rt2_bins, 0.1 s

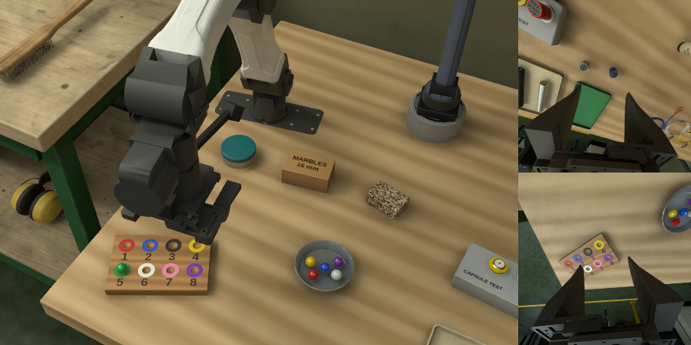R 399 -294 117, 0 0 -100, 6 100 0, 75. L 398 293 110, -1 0 -100, -9 100 0, 75. Camera 897 -35 804, -63 -22 -74, -31 95 -1

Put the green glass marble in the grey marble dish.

0 128 128 128 128 128 128 15 128 128 128 128 128 128 0
